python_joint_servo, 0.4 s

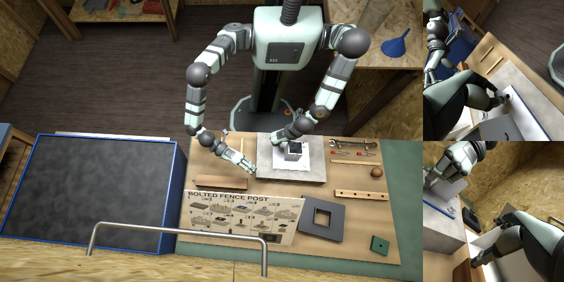R joints 113 23 -2 81 -67 -4 -61, 589 -135 145, 31 53 -79, 39 68 62, 81, tips 13 -10 103, 18 89 104, 3 90 105, -11 90 102. L joints 137 -8 15 100 -21 -24 -56, 460 3 125, -3 19 -98, -12 97 19, 4, tips 14 -29 104, 13 -53 105, 6 -38 53, -8 -36 47. Torso joints 708. Base. Camera 889 -161 1136, -38 -12 -92, -10 99 -9
right.servo_j([1.965, 0.401, -0.029, 1.411, -1.171, -0.072, -1.060])
right.gripper.move(0.081)
right.move_thumb(0.013, -0.010, 0.103)
right.move_index(0.018, 0.089, 0.104)
right.move_middle(0.003, 0.090, 0.105)
right.move_ring(-0.011, 0.090, 0.102)
left.servo_j([2.384, -0.140, 0.269, 1.751, -0.364, -0.417, -0.983])
left.gripper.move(0.004)
left.move_thumb(0.014, -0.029, 0.104)
left.move_index(0.013, -0.053, 0.105)
left.move_middle(0.006, -0.038, 0.053)
left.move_ring(-0.008, -0.036, 0.047)
torso.move(0.708)
base.move(0.000, 0.000, 0.000)

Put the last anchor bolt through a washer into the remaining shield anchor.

left.servo_j([2.378, -0.147, 0.272, 1.746, -0.361, -0.411, -0.980])
left.gripper.move(0.000)
left.move_thumb(0.015, -0.045, 0.098)
left.move_index(0.016, -0.039, 0.100)
